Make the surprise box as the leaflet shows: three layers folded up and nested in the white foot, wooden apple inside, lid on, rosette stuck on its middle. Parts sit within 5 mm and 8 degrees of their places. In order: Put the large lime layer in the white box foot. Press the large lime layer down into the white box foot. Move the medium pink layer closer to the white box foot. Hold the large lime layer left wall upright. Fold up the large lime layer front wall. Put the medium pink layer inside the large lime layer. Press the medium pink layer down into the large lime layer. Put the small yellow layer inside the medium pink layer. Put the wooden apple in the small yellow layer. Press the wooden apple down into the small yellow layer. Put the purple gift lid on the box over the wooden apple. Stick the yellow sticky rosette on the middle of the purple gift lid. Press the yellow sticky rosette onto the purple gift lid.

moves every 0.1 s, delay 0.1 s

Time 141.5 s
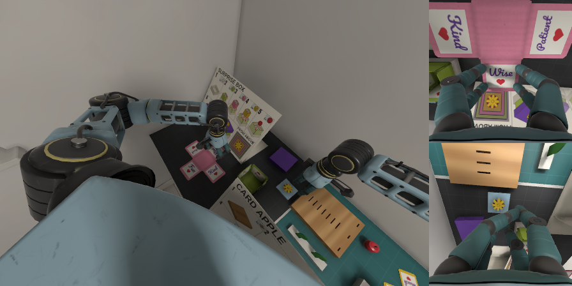C557 R584633291499600501423500436000t519522623i519532639m481510640r481490640e618559225 L503636328500600501437499578046t519531631i519469631m481469631r481531631e425576325

R512499495
hold
hold
L500500499
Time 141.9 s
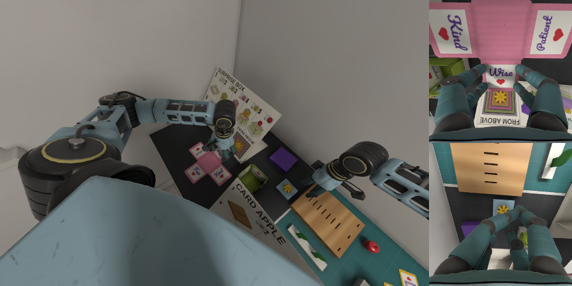C557 R588633289500600501423500436000t519522623i519532639m481510640r481490640e619559221 L507633325500600500436500577046t519531631i519469631m481469631r481531631e431577326

Ri500490500
Rt500505495
Ri500490500 L502499498
Ri500490500 L513496495
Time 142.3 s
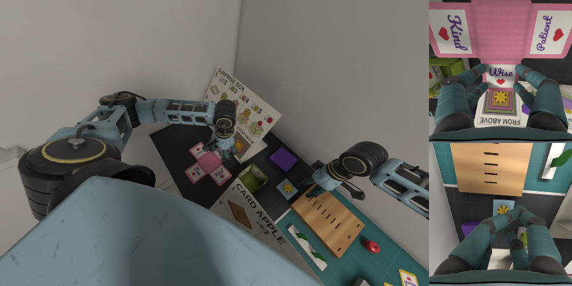C557 R588633289500600500423500437000t519522623i519532639m481510640r481490640e619559221 L507633325500600500436500577046t519531631i519469631m481469631r481531631e431577326

L527493491
L544489486
L557487482
Rt500506496 L565492480
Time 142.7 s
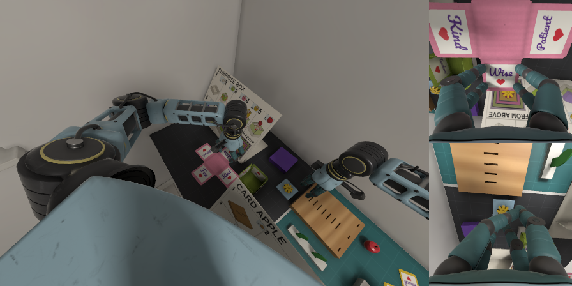C557 R588633289500600500423500437000t519522623i519532640m481510640r481490640e619559221 L517631322500600500436500577046t519531631i519469631m481469631r481531631e439578328

Ri500490499 L568500479501501500500
L567510479
L563518479501501499500
L553520482
